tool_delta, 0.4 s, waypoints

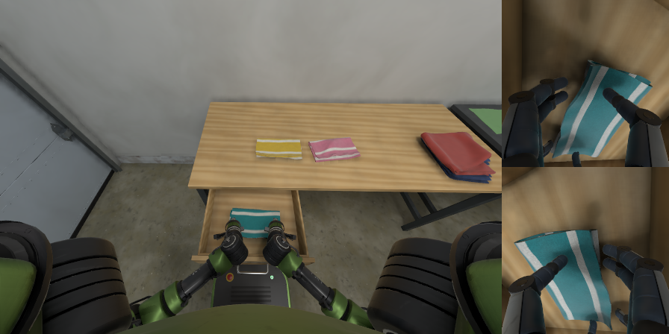R 102 834 205, 0 99 16, -21 15 -97, 52, tips 0 -35 145, 12 33 146, -12 34 147. L -70 833 207, 0 99 16, -21 -16 96, 51, tips 0 35 146, 12 -34 147, -12 -33 147. Base. Head 0 54. Camera 1534, 0 81 58, 100 0 0

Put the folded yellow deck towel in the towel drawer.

R500502499498500500499t500500500i500500500m500499500 L500498500502500500499t500500500i500499499m500500500 B500500500 E499500
